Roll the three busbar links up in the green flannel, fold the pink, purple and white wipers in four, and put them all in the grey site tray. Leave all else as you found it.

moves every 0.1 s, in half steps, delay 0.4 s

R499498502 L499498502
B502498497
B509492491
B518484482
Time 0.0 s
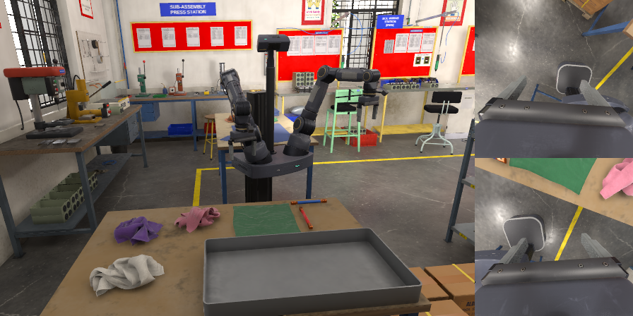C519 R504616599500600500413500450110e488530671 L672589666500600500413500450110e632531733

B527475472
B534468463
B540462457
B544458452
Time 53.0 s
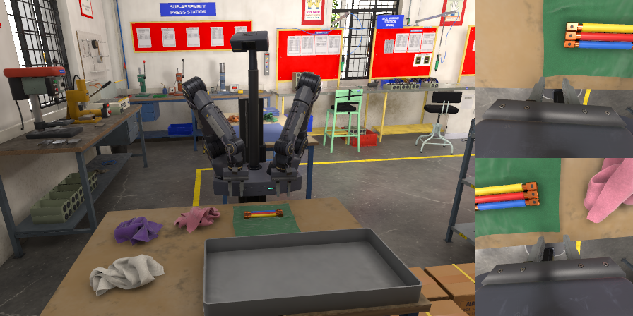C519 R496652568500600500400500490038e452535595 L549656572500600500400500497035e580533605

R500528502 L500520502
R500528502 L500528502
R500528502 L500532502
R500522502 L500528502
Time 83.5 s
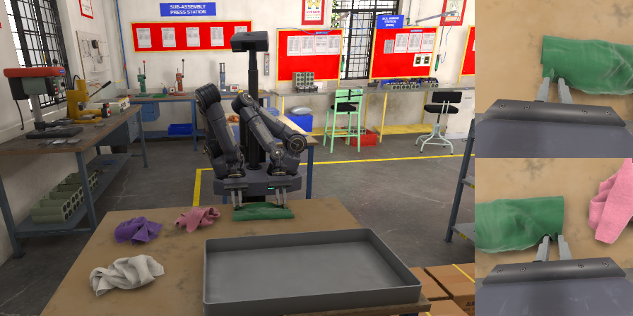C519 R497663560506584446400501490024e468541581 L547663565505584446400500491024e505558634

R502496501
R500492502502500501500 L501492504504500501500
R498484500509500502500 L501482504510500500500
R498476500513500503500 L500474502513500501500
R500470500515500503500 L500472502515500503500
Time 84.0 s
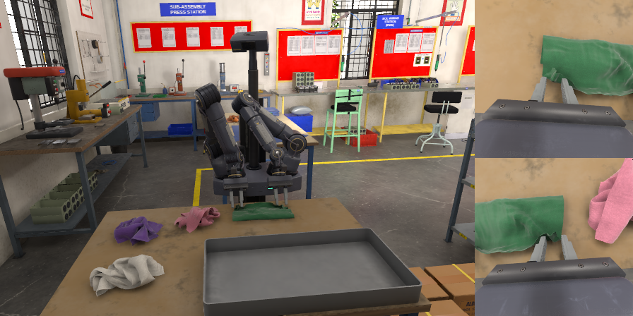C519 R497663560506584446400501490030e468541581 L547663565505584446400500491030e505557634

R500470500515500503500 L500472502517500502500
R501468498516500500500 L501470496517500502500e730412422
R501468498517500502500 L502468491515500503505e720448430
R497468497515500503500 L502474493515502501500e657482454
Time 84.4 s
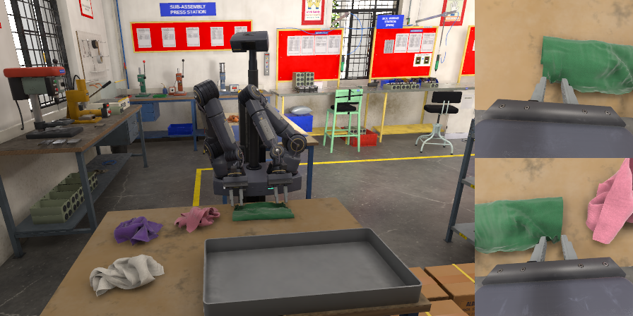C519 R496661560505587451400501490030e466536588 L547660565505587451400501491030e516546631

R491466496515500503500 L499478494514504499509e607500468
R480466495515500503500 L494484491516510498500
R475466492517500502505 L492486485516516498505
R470466487517498502500 L491488482516520498500
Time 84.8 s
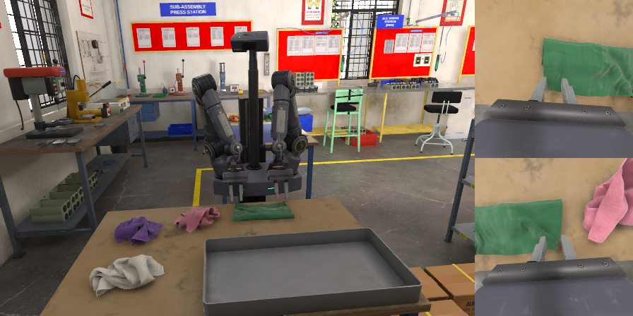C519 R496654560504592461400501491030e462531600 L547655564504592462400500491030e557529618

R466464486517498502500 L489488478516524498505
R461464485515498503500 L486488477516528496500
R459464483515498501500 L486488475516532496504
R457466484513498501500 L484490475516532496500
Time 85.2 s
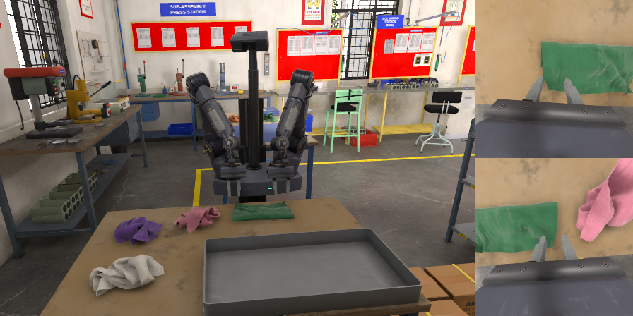C519 R493647558503596471400500491030e454530606 L547651562503596472400502498043e574530612

R457468486513498501500 L484492477513532495500
R460472487511500502500 L485494479511534495500
R460478489509500502505 L486494483507534496500
R463482492507500502500 L487496487505530497500
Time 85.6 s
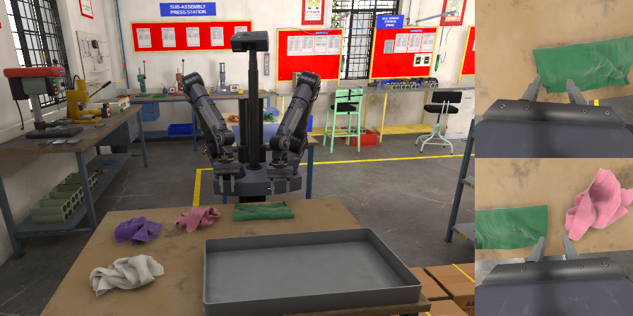C519 R485640554503598481401501490035e447530611 L544648557501598482402504517052e580533606

R466486496507500502500 L486498491503528497513
R468488497 L484500494502530500500
R468490497504500501500 L484500492500532500517
R467490498 L484500494502534500500
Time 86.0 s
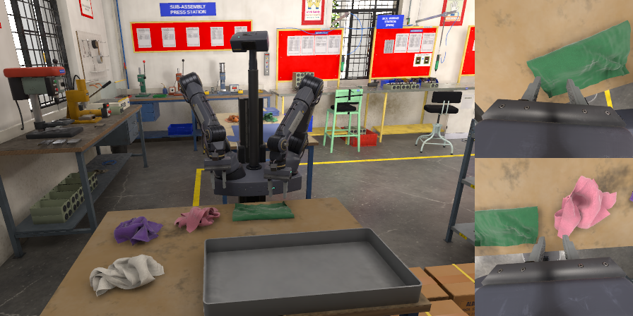C519 R478635551502599488401501489035e445531613 L541647553501600490407504537052e581536599

R467492498504500501500 L482502494501536498520
R467492498 L480502495502538500500
R467492498504500501500 L481502496502540500504
R467492498 L483502496504538499500
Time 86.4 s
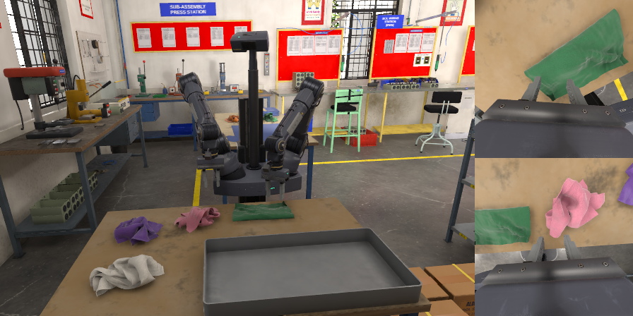C519 R470632550501600493401501489040e444531615 L537647550500600492419504558052e581538596

R469492499502500501500 L481502496504538499504
R469494499502500501500 L480504495502538500500
R471494499 L481504496502536500504
R473494498502500500500 L483502496502534500500
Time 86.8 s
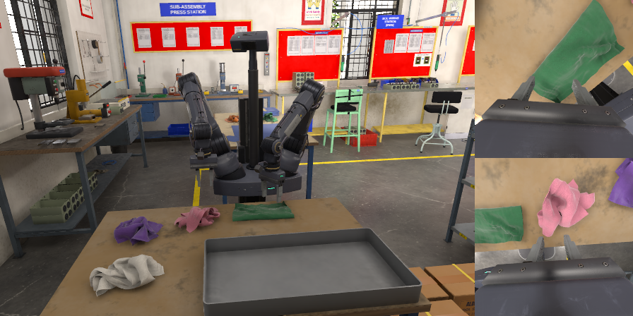C519 R464631549501600495401501489040e443531616 L534648549499600494435504576076e581540592

R473494498502500500500 L483502498504534499503
R477494499502500501500 L487502497503530497500
R480496501502500501500 L487502497501526498504
R484496500 L489500498502522500500
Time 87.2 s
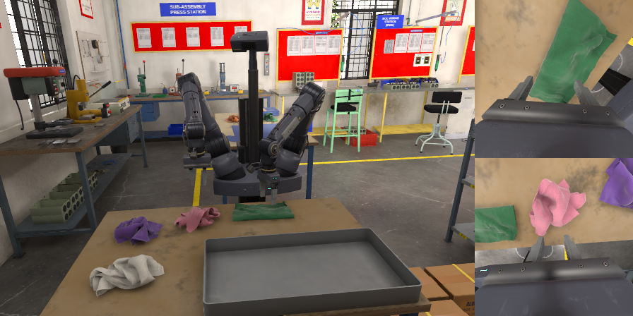C519 R457630548501600497401500489040e443531616 L530648548499600496457503590084e580543588

R487496499 L492500500502518500504
R492496500 L494502501502512500500
L496500501500508500500
R499498502
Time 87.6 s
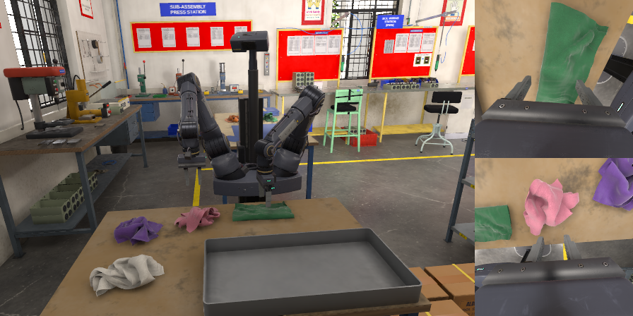C519 R451629548500600499401500489040e443531616 L526649546500600499481501598091e579546585

hold
hold
L502514501
L502532500
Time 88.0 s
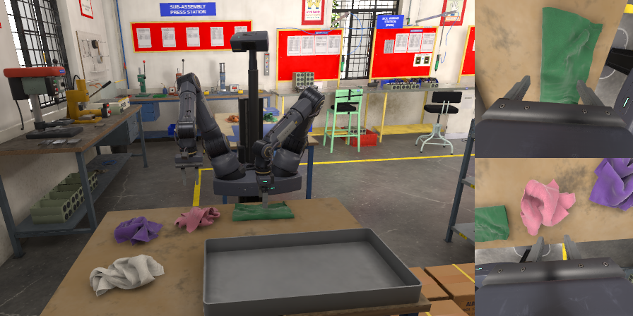C519 R449628548501600500401500489040e442531616 L525650546500600501491499600095e578547583

L501548498
L501554496500500500495
L502548500
L502536501
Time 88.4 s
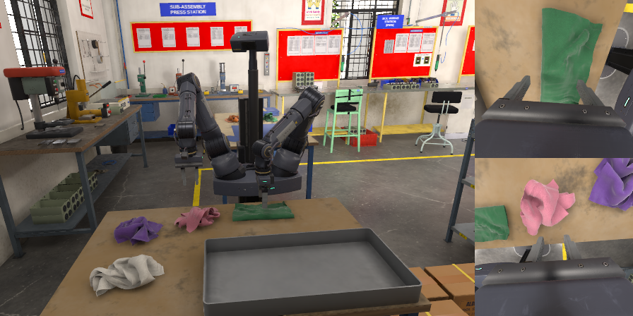C519 R449628548500600499401500489040e442531616 L524650546500600500492500600095e578548583

L502526501
L500522502
L500518502
L500512502
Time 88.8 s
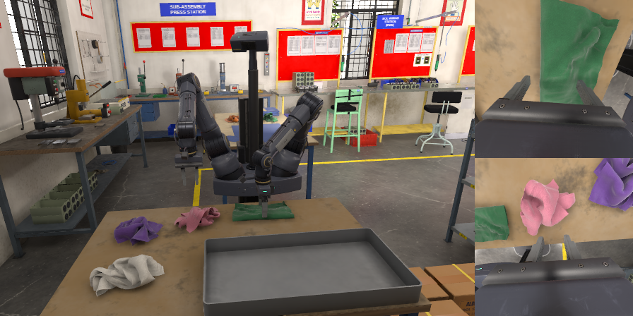C519 R449628547500600499401500489040e442531616 L525661545500600501492499600095e576552578

hold
hold
hold
hold
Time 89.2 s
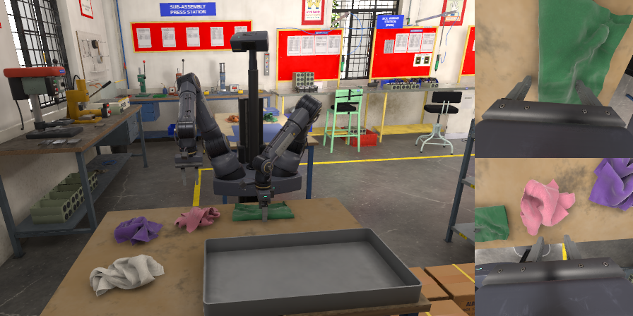C519 R449628548500600499401500489040e442531616 L525665545500600501492499600090e574555576

hold
L502498501
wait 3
L500498502500500500460
L500498502500500500460
L500498502498500500460
hold
L502500501500500500460
L502500501500500500460
